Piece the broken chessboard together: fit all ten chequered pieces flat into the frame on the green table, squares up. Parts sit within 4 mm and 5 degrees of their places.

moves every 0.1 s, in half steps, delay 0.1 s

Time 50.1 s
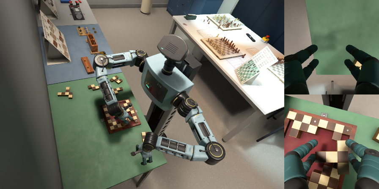C550 R523758411542586528554501416058t519463631i519537631m481544631r481456631e468685460 L547752341500600500460500592059t519538631i519463631m481462631r481538631e621687327

R534508513501536496500m500470495r500530495
Rm500469495r500531495
Rm500468495r500532495
Rm500467494r500533494
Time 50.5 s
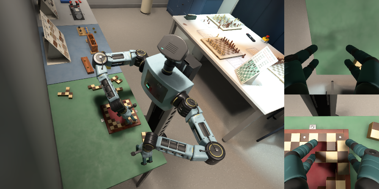C550 R527759412548585522541501409058t519463631i519537631m481544631r481456631e466685463 L547752341500600500460500592059t519538631i519463631m481462631r481538631e621687327

R501500502m500466494r500534494
Rm500465493r500535493
R499502502m500464493r500536493
R498504501m500463492r500537492
R499506502m500462492r500538492
R501506502m500461491r500539491
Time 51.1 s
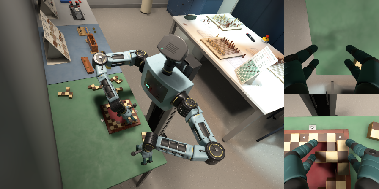C550 R527759412548585522541501409058t519463631i519537631m481544631r481456631e466686463 L547752341500600500460500592059t519538631i519463631m481462631r481538631e621687327

Rm500460491r500540491
R499502504m500459490r500541490
R499502504m500458490r500542490
R499504504m500457489r500543489
